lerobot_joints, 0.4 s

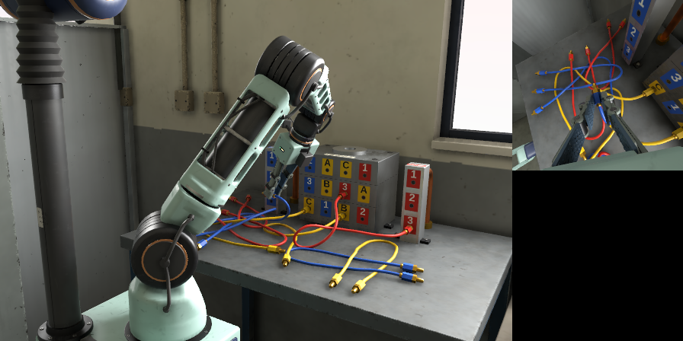R joints 47 34 62 95 -1 54 -67, 559 119 125, 14 51 -85, 96 -26 0, 17. Torso joints 248. Base. Camera -515 -555 474, 81 55 -23, 56 -83 0
{"j1.pos": 46.6, "j2.pos": 34.0, "j3.pos": 62.0, "j4.pos": 94.9, "j5.pos": -0.6, "j6.pos": 54.2, "j7.pos": -67.2, "grip.pos": 12, "t1.pos": 247.8, "forward.pos": 0.0, "left.pos": 0.0, "turn_left.pos": 0.0}

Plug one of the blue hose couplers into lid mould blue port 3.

{"j1.pos": 44.8, "j2.pos": 28.1, "j3.pos": 57.2, "j4.pos": 99.4, "j5.pos": 2.0, "j6.pos": 43.4, "j7.pos": -53.6, "grip.pos": 0, "t1.pos": 247.8, "forward.pos": 0.1, "left.pos": 0.0, "turn_left.pos": 0.0}
